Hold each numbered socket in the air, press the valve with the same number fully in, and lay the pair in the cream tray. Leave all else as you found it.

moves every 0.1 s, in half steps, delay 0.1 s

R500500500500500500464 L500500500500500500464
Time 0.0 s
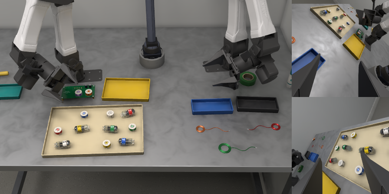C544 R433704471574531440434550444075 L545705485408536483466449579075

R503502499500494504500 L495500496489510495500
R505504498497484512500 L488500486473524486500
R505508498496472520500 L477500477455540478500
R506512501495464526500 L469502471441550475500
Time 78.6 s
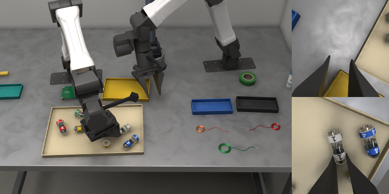C544 R470730447516599494557486419021 L503717476516590460406502467039

hold
hold
R498504504
R497476503
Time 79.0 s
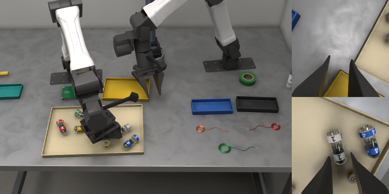C544 R470730447516599494557486419039 L503717476516590460406502467039

R488446497504502500500
R467446466515508491500
R443468436525514482500
R438492432528516481500
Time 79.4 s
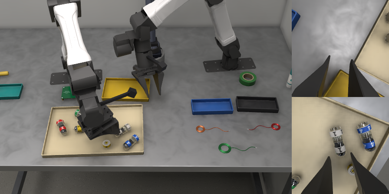C544 R466722444519598501554490417039 L503717476516590460406502467039

R454504456522512484500
R474502480513508490500
hold
L499496502
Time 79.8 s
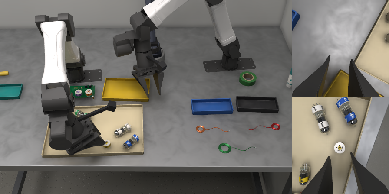C544 R458722436528595511547496412039 L503717476516590460406502467039

hold
R503502499
R507512503501498498500
R515526506
R520538513
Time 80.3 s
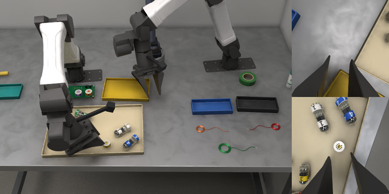C544 R459723436529595511548496412039 L503717476516590460405502467039

R521544516503498499500
R516538513
R510528507
R505516504
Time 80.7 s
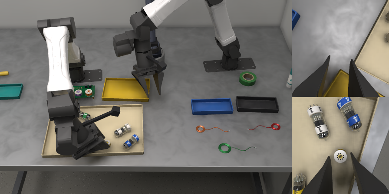C544 R462730438529595512548496413039 L503717476516590460405502467039

hold
hold
hold
R498502499
R493500495
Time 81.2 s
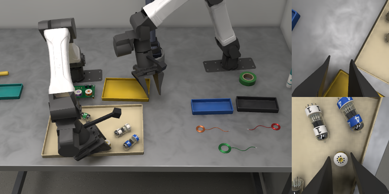C544 R462732438529595512548496412039 L503717476516590460405502467039

R495498496500500500500
hold
R499500497
hold
R499500497500502500461
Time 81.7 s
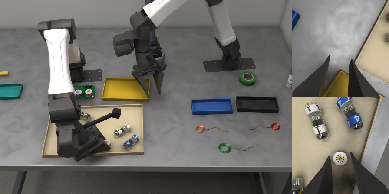C544 R461731438529595512548496413039 L503717476516590460405502467039

hold
hold
hold
R498494499
R498464499
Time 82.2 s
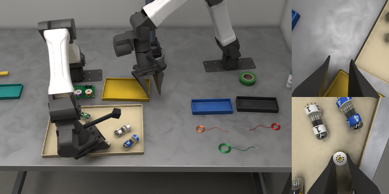C544 R461731438529595512548497412024 L503717476516590460405502467039

R505434504500502500500
R531434535498512499500
R559456571498522499500
R577480605501526498500
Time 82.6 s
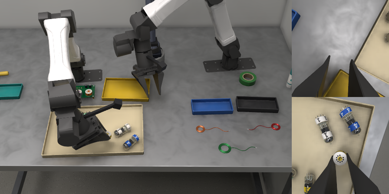C544 R467721444530595510541496409024 L503717476516590460405502467039

R574496611503528497500
R556516603503526497500
R540534583503522497500
R523546552
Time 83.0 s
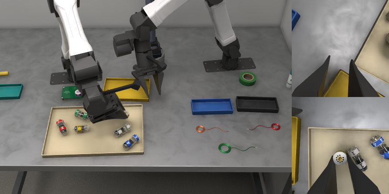C544 R479723464533594506525498403024 L503717476516590460405502467039

R510548522
R505534504
R501522503
hold
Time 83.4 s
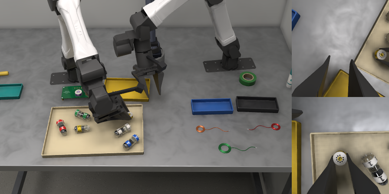C544 R480730467534594505524497403024 L503717476516590460405502467039

R498508504
hold
hold
R501504503502500501515
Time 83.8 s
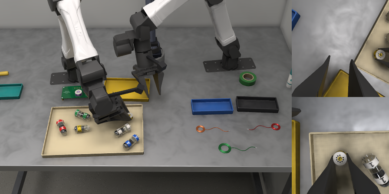C544 R480731467534594505524497403024 L503717476516590460405502467039

hold
hold
hold
R501498503 L496496498
R503474503 L483498495500502500500
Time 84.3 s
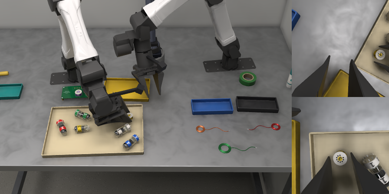C544 R480731467533594506524498403039 L503717476516590460406502467039

R497448503499500502500 L462500492500504500500
R469442491490502509500 L445504485500506500500
R437456479481504520500 L442508479500506500500
R409478474479506528500 L439510480500506500500
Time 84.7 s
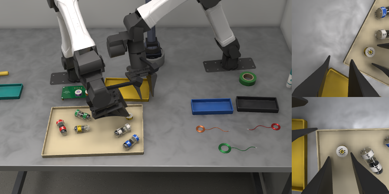C544 R474722466527596500522494403039 L494717473514590459405502470039

R395490470478506532500 L437510484499506497500
R392496468480508535500 L442512484499504497500
R395496470482508536500 L449512487501504498500
R401494472487506536500 L461510490500504500500
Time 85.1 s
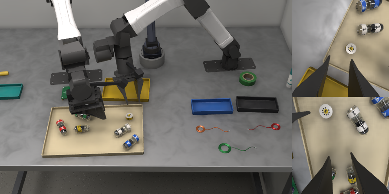C544 R454721459504599486520486403039 L483719470514590459404502473039

R410492476490506533500 L471508492500504500500
R428492484493504525500 L485506495
R448492490495504517500 L492504499
R470494494
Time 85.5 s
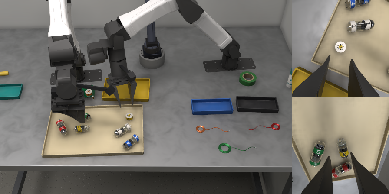C544 R439720456485597482520485403039 L479720469513590458403502474039

hold
hold
hold
R496510494 L504512491501502498500
R491526490 L511524481
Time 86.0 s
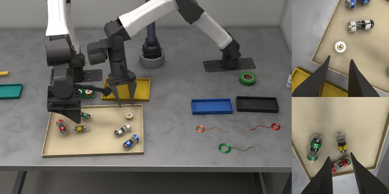C544 R438720456484597481519485403039 L479720469513590458403502474039

R491542490 L515538476
R493550491 L516544474
R496542494 L511534479
R498530495503500499500 L506524485
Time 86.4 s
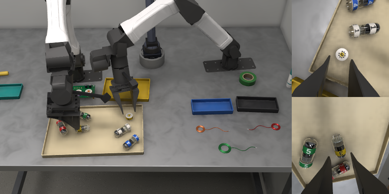C544 R436728453484597480519484403039 L482727465513590458403502475039

R499516497 L503514493
L503510497501500498500
R499504502
hold
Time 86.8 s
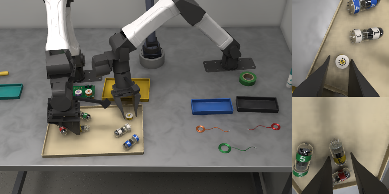C544 R436730453484597481519484403039 L482728463513590458403502475039

R499504502500500500461 L503506499501500498461
hold
hold
hold
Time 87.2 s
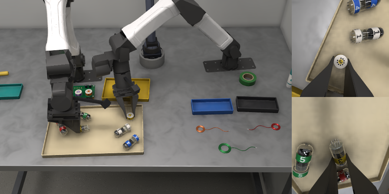C544 R436730453484597481519484403021 L482728463512590458403502475024

L503502499
L500472500503498499500
L497442501506492502500
L494436504512468518500
L496450509521442531500
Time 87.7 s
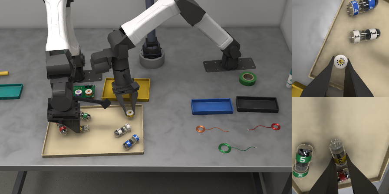C544 R436730453484597481519484403021 L482721463513591461404501471024

L500466515529428539500
L504476521532422538500
L507478529532422536500
L505478533532422536500
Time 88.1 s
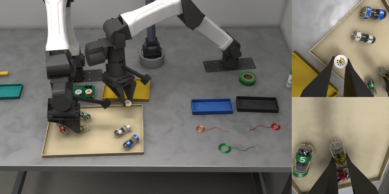C544 R436730453484597481519484403021 L482714467502599483431489428024

L504476537534424537500
L501468538533424538500
L501464538537424536500
L500462539541426531500
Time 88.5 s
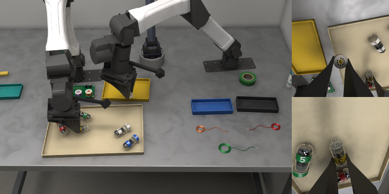C544 R436730453484597481519484403021 L483710475482598503479499402024

L497466538547428522500
L494468534554428517500
L487474525560430508500
L483476514562432503500
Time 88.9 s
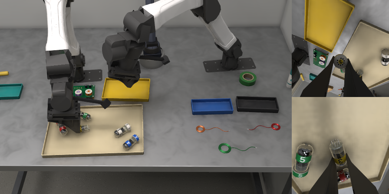C544 R436730453484597481519484403021 L482705482462590521526532409024

L475484498565436502500
L470492478566436503500
L466506457567438501500
R499496502 L466512444567440501500
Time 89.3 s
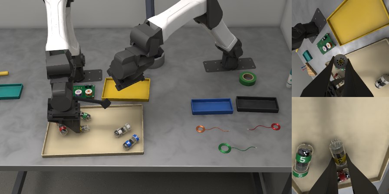C544 R436730453484597481519484403021 L477702481448576539558565451024

R499466502500496500500 L473518436564446504500
R500434504498488504500 L484518436558454503500
R520424519491460516500 L492520444547466503500
R535438541486432527500 L497518457533476504500
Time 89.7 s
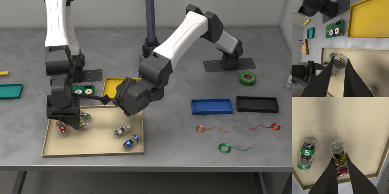C544 R437723454484597480526484405021 L473705469432557546566576503024

R541458552485414535500 L499510473518488503500
R532470547484412541500
R532470538483416545500 L500502496502498501500
R535466530478420545500
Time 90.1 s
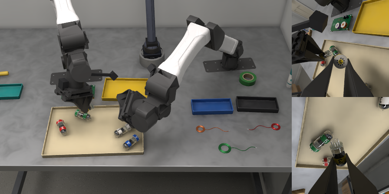C544 R444714463479588458576488436021 L473707465428551547564575516024

R542456523474424545500
R549452517469428547500
R556448511464430548500
R560448508460434546500
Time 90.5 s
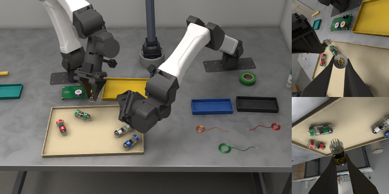C544 R453706467481571433598509482021 L473707465428551547564575516024

R566450509459438545500
R572456509457440545500
R581464513454442546500
R590470519454442546500
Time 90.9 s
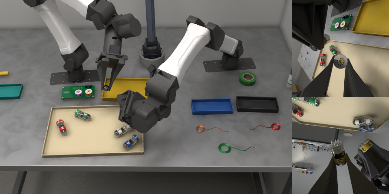C544 R467696469497545411591539516021 L473707465428551547564575516024

R595480522453444547500
R592490518456448546500
R559504495464464537500
R526508470477478523500
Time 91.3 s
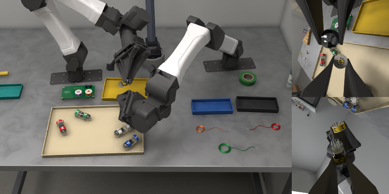C544 R484693473521519404565571528021 L473707465428551547564575516024

R508506466488490508500
R503504477495496502500
R500504489498498499500
hold
